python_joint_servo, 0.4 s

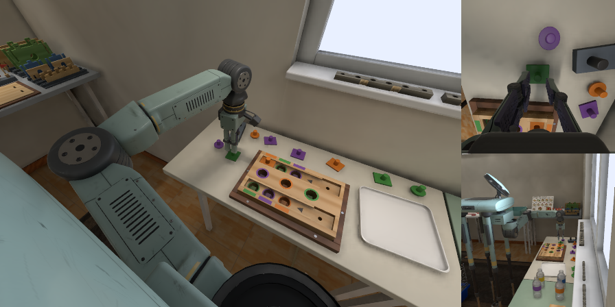R joints -88 100 83 103 78 94 68, 627 289 60, 0 0 -100, 99 11 0, 28. Torso joints 585. Base. Camera 223 43 514, 58 37 -73, 54 -84 0
arm.servo_j([-1.539, 1.751, 1.450, 1.792, 1.366, 1.647, 1.189])
arm.gripper.move(0.028)
torso.move(0.585)
base.move(0.000, 0.000, 0.000)

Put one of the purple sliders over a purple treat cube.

arm.servo_j([-1.544, 1.744, 1.461, 1.804, 1.380, 1.636, 1.185])
